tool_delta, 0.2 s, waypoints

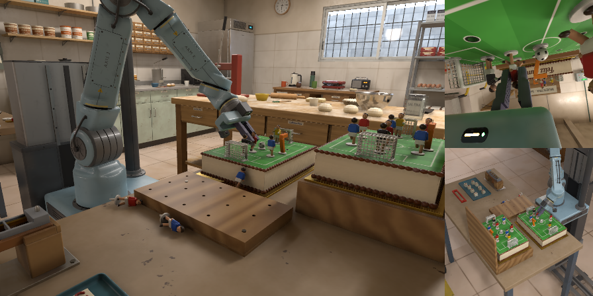R 87 181 762, 56 68 -48, 65 0 76, 13. Base. Camera 286, 0 27 96, 100 -1 0

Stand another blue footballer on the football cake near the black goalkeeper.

R500501490500500500500 B500500500
